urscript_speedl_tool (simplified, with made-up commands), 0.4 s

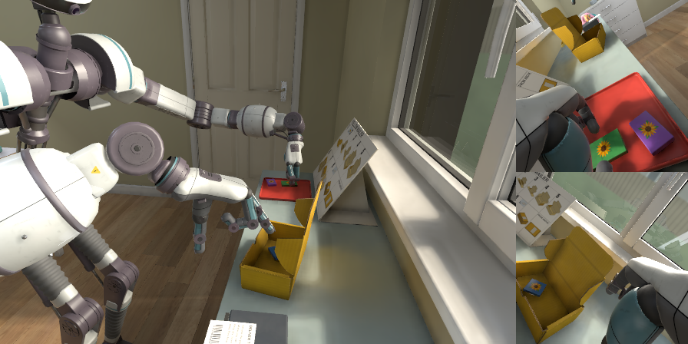R -41 350 508, 20 98 4, 96 -20 18, 85, tips 22 -14 152, 22 129 153, 9 54 93. L 143 531 1161, 0 100 -3, -3 3 100, 29, tips 24 -24 133, 25 -92 135, 9 -55 93. Base. Camera 1346, 1 39 92, 100 -1 0

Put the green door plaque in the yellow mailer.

right: speedl(in_tool([0.000, 0.000, 0.000, 0.00, 0.00, 0.00]), a=5)
right: rq_move(73)
right: set_thumb([0.000, 0.000, 0.000])
right: set_index([0.000, 0.000, 0.000])
right: set_middle([0.000, 0.000, 0.000])
left: speedl(in_tool([-0.001, -0.020, 0.018, 0.00, 0.00, 0.00]), a=5)
left: rq_move(193)
left: set_thumb([0.000, 0.000, 0.000])
left: set_index([0.000, 0.000, 0.000])
left: set_middle([0.000, 0.000, 0.000])
set_base([0.000, 0.000, 0.000])
